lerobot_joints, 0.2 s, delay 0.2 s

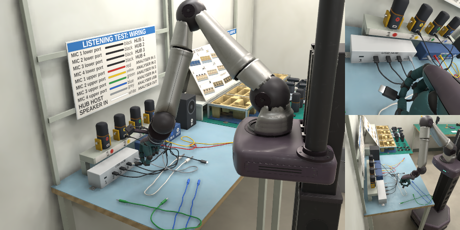R joints 21 50 30 122 66 -50 -16, 487 -31 117, 14 9 -99, 53 -85 0, 0, tips 18 38 107, 21 52 109, 7 45 62, -10 43 55, -22 42 50. Torso joints 775. Base. Camera 64 1017 729, 26 -90 -35, -96 -27 -4
{"j1.pos": 20.5, "j2.pos": 49.9, "j3.pos": 29.9, "j4.pos": 122.3, "j5.pos": 66.0, "j6.pos": -50.0, "j7.pos": -16.1, "grip.pos": 0, "thumb_x.pos": 17.6, "thumb_y.pos": 38.0, "thumb_z.pos": 106.7, "index_x.pos": 20.7, "index_y.pos": 52.0, "index_z.pos": 109.1, "middle_x.pos": 7.0, "middle_y.pos": 44.9, "middle_z.pos": 62.2, "ring_x.pos": -10.4, "ring_y.pos": 43.4, "ring_z.pos": 55.2, "little_x.pos": -22.4, "little_y.pos": 41.6, "little_z.pos": 50.3, "t1.pos": 774.9, "forward.pos": 0.0, "left.pos": 0.0, "turn_left.pos": 0.0}

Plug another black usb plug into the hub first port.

{"j1.pos": 21.9, "j2.pos": 49.5, "j3.pos": 29.1, "j4.pos": 123.1, "j5.pos": 64.2, "j6.pos": -49.1, "j7.pos": -15.6, "grip.pos": 0, "thumb_x.pos": 19.0, "thumb_y.pos": 46.2, "thumb_z.pos": 102.5, "index_x.pos": 21.0, "index_y.pos": 43.9, "index_z.pos": 103.8, "middle_x.pos": 6.9, "middle_y.pos": 45.0, "middle_z.pos": 62.1, "ring_x.pos": -10.8, "ring_y.pos": 42.8, "ring_z.pos": 55.6, "little_x.pos": -22.1, "little_y.pos": 41.6, "little_z.pos": 50.3, "t1.pos": 775.0, "forward.pos": 2.5, "left.pos": 8.0, "turn_left.pos": 0.0}
